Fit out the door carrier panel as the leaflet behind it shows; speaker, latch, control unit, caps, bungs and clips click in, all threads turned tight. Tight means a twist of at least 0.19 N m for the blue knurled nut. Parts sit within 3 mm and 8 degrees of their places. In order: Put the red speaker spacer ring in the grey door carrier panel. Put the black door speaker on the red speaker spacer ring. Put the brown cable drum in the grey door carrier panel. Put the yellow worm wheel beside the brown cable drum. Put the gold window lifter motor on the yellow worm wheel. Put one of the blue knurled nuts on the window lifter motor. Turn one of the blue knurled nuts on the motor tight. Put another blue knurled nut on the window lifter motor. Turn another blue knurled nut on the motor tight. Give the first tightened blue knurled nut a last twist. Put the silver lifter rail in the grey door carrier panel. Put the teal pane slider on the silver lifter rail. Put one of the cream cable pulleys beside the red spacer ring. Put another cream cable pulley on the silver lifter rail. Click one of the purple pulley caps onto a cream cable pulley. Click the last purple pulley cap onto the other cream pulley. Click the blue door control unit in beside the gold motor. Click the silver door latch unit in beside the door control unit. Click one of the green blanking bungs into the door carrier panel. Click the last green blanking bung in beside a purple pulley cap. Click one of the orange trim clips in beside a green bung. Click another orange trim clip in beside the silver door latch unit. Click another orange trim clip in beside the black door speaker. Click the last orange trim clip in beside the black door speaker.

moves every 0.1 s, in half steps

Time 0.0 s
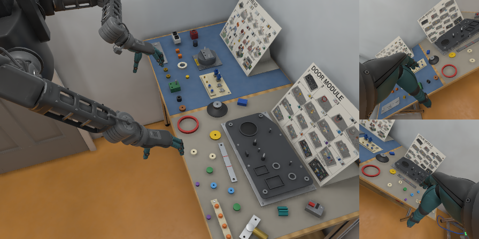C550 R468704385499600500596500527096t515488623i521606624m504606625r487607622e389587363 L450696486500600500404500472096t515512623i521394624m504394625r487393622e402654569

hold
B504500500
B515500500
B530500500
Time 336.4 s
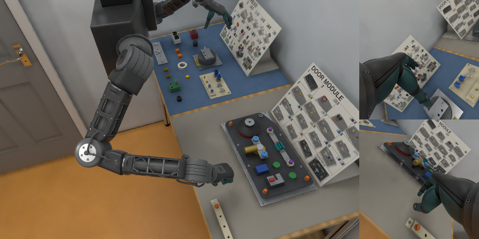C550 R518753379500600501588499547013t515528624i515567625m506543574r490540566e411700385 L530710575500600499400500509096t515512623i521394624m504394625r487393622e444713620

R478536405500506502500
R484544435
R492542464
R497528486
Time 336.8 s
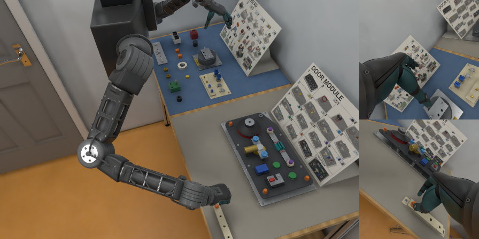C550 R515761365500600501589500545013t515528624i515567625m506543574r490540566e413701385 L530710575500600499400500509096t515512623i521394624m504394625r487393622e444713620

hold
hold
hold
R500508500
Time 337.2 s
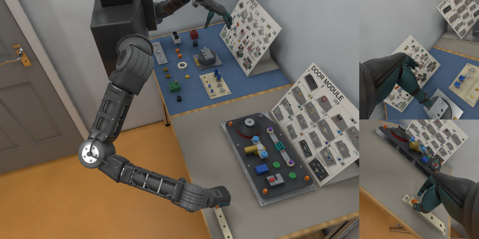C550 R514762365500600501590500545013t515528624i515567625m506543574r490540566e413702385 L530710575500600499400500509096t515512623i521394624m504394625r487393622e444713620

R500516500t500504500i500497500
R500520500
R500518500i500497500
R500512500t500503500i500496500
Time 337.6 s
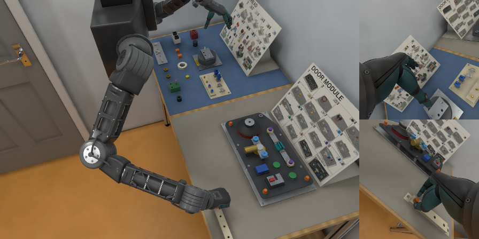C550 R514766364500600501590500544008t515531624i515564625m506543574r490540566e414703386 L530710575500600499400500509096t515512623i521394624m504394625r487393622e444713620

Rt500503500
Ri500496500
Rt500503500i500496500
Rt500503500i501496500
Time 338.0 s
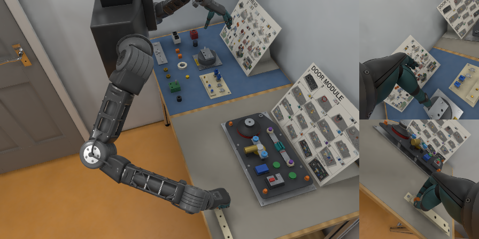C550 R514766365500600501590500545003t515534624i516560625m506543574r490540566e414703386 L530710575500600499400500509096t515512623i521394624m504394625r487393622e444713620

Ri501496500
R500496502t500501499i500498499
R500478502t501506498i501494498m500500498r500500499
R502452504t501511496i501489496m500500497r500500497
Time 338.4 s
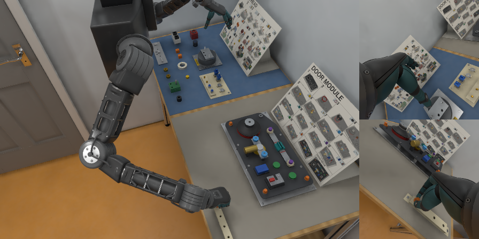C550 R514763365500600501590500545001t515535624i516558625m506544573r490540565e414702386 L530710575500600499400500509096t515512623i521394624m504394625r487393622e444713620

R509424512t501512496i502489496
R518408527m500500497r500500497
R529410550m500500497r500500497
R538426572t501511497m500500497
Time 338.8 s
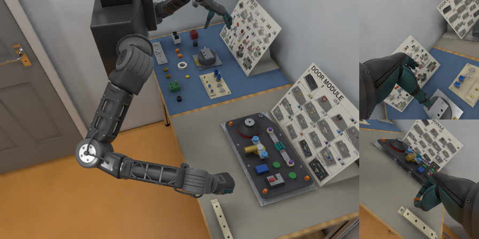C550 R519746372500600501590500544000t515536623i516558625m506544569r490540561e413699383 L530710575500600499400500509096t515512623i521394624m504394625r487393622e444713620

R547450587m500500497r500500497e519490481
R554468597e531494478
R558486601500500498500m500500497r500501497e539500480
R558496603
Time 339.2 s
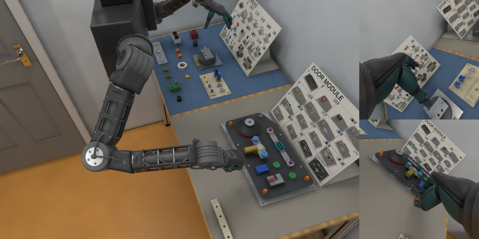C550 R529740391500600500590500544000t515536624i516558625m507544566r490541558e419698379 L530710575500600499400500509096t515512623i521394624m504394625r487393622e444713620

R556502603502500498500m500500497r500501498
R556500603
R558500603m500501498r500501499
R558502603
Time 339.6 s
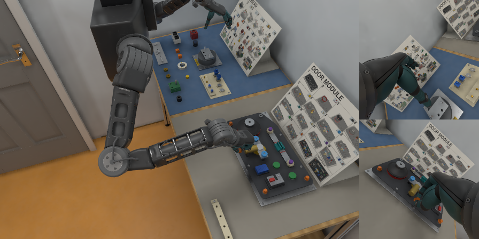C550 R541741412500600501590500544000t515536624i516558625m507544564r490542557e432699375 L530710575500600499400500509096t515512623i521394624m504394625r487393622e444713620

R556502601
R556502601t502511496r500501499
R556502603502500498500e591536523
R556502603e589550541
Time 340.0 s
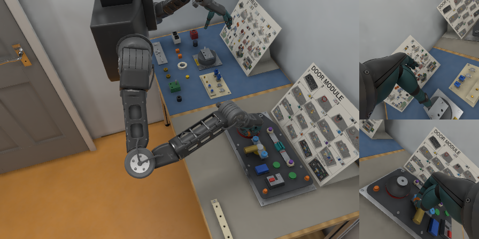C550 R552741433501600501590499544000t516536624i516558625m507545563r490543556e451703375 L530710575500600499400500509096t515512623i521394624m504394625r487393622e444713620

R556504605502500498500
R556506603
R556510603
R556516601
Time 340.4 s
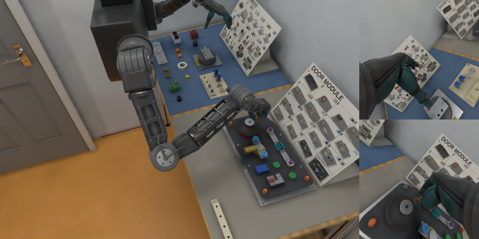C550 R564743454501600501590499544000t516536623i516558625m507545563r490543556e469713388 L530710575500600499400500509096t515512623i521394624m504394625r487393622e444713620

R552528593500500498500
R545542582
R529550556
R516548531
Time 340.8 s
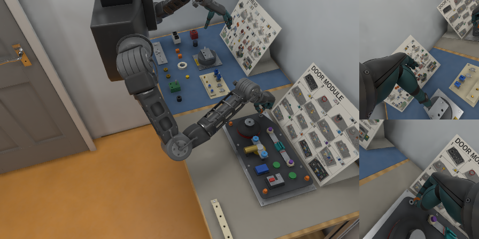C550 R572751469501600501590498544000t516536623i516558625m507545563r490543556e479719402 L530710575500600499400500509096t515512623i521394624m504394625r487393622e444713620

R504532508
hold
hold
hold
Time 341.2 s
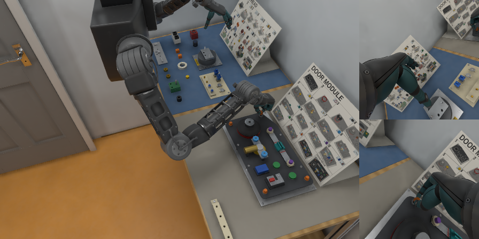C550 R572754469502600501590498544000t516536623i516558625m507545563r490543556e478720403 L530710575500600499400500509096t515512623i521394624m504394625r487393622e444713620

R502502500502500498500
R502506500
R502510498
R500510500
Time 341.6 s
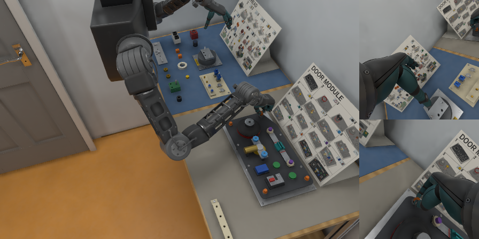C550 R573755469503600501590497544000t516536623i516558625m507545563r490543556e478721403 L530710575500600499400500509096t515512623i521394624m504394625r487393622e444713620

R500514500
R500516500
R500512500
R500504500
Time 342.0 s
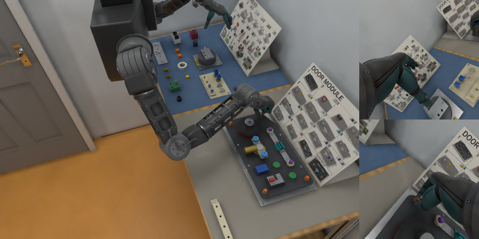C550 R573757469503600501590497544000t516536623i516558625m507545563r490543556e477721404 L530710575500600499400500509096t515512623i521394624m504394625r487393622e444713620

hold
hold
R498508498
R496516498
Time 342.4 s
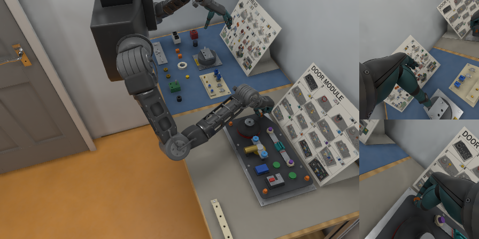C550 R573758469503600502590496544000t516536623i516558625m507545563r490543556e477721404 L530710575500600499400500509096t515512623i521394624m504394625r487393622e444713620

R494524496
R492528496
R492528496
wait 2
R494516498
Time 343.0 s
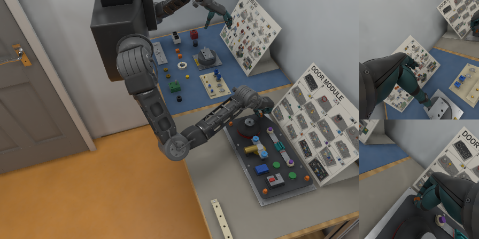C550 R573758469504600502589495544000t516536623i516557624m507545563r490543556e476721403 L530710575500600499400500509096t515512623i521394624m504394625r487393622e444713620

R496506498
R498498500
R500492500
Rt500510497i501489496m500500499
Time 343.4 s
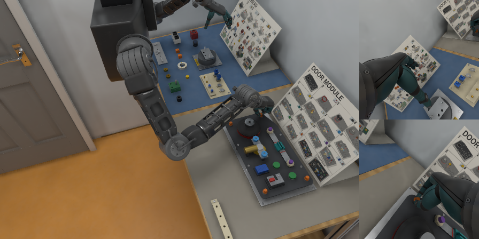C550 R572758469503600501590497544000t516536623i516558625m507545563r490543556e477721404 L530710575500600499400500509096t515512623i521394624m504394625r487393622e444713620

hold
hold
R500494500t501505498i501494498
R500492500t501500500i501500500m500500501
Rt500498500i500502500
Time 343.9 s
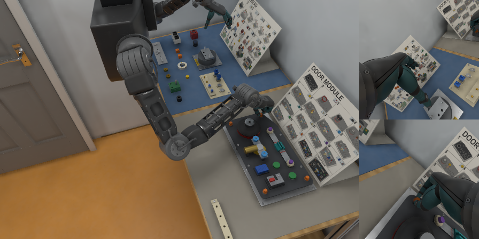C550 R572757469503600502590497544002t516535623i516559625m507545563r490543556e477721404 L530710575500600499400500509096t515512623i521394624m504394625r487393622e444713620

R502492500t501496500i500504500
R500480500t500496500
R500462500m500500501r500500501
R500444498t499497500i499502500m500501503r500499505
